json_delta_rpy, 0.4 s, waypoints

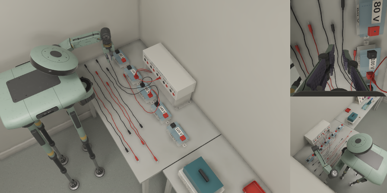R 533 245 166, 0 -1 -100, 99 -14 0, 18. Base. Camera 52 -1091 1669, 29 49 -82, 86 -51 0

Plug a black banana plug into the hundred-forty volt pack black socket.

{"arm": {"position": {"x": -16.8, "y": 34.2, "z": -51.3}, "rotation": {"roll": 0.1, "pitch": 0.1, "yaw": 8.4}}}
